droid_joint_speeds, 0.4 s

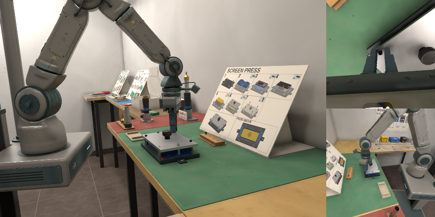R joints 7 25 16 115 -11 42 -148, 505 53 58, 0 0 -100, -27 -96 0, 14. Torso joints 444. Base. Camera 431 -882 283, 4 99 -16, 100 -5 -6

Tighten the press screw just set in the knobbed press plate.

[-0.33, -0.04, -0.41, 0.02, 0.27, -0.05, 1.58, 1.00, 0.000, 0.000, 0.000, 0.000]
